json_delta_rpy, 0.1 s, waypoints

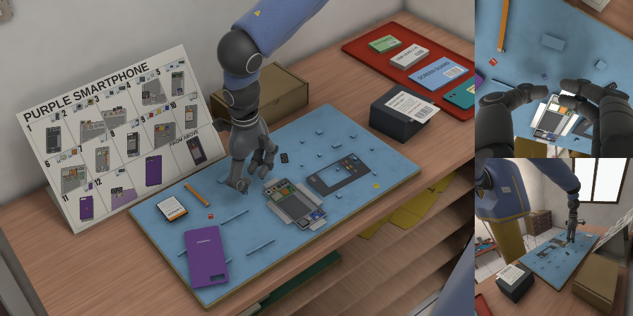R 704 25 53, -1 -3 -100, 23 -97 3, 17, tips 0 -20 158, 15 19 160, -15 19 160. Camera -46 645 1034, 58 -45 -68, -67 -74 -8

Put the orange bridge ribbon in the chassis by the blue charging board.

{"arm": {"position": {"x": 45.0, "y": 61.3, "z": 0.3}, "rotation": {"roll": 1.1, "pitch": -0.3, "yaw": -6.5}, "grip": 0.03, "thumb": {"thumb_x": 0.0, "thumb_y": 8.7, "thumb_z": -4.6}, "index": {"index_x": 0.0, "index_y": -9.0, "index_z": -3.6}, "middle": {"middle_x": 0.0, "middle_y": -8.1, "middle_z": -3.6}}}
